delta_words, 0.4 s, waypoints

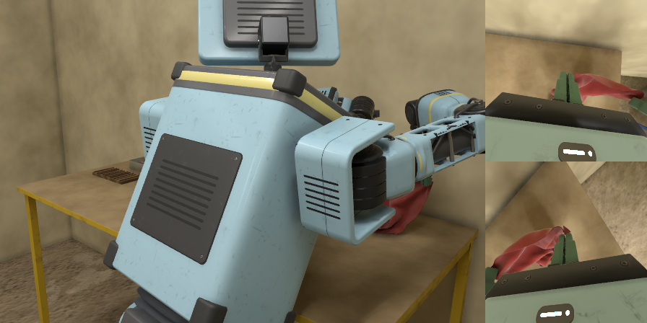R 527 386 1249, 19 98 10, 41 1 -91, 1. L 428 371 1388, 41 83 37, 68 -1 -74, 2. Base. Camera 1366, 0 26 97, 100 -1 0

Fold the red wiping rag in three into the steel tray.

R left 10 up 60 tipaway 1 ccw 13 tipright 3 close 1 L left 20 up 60 close 2 B500500500
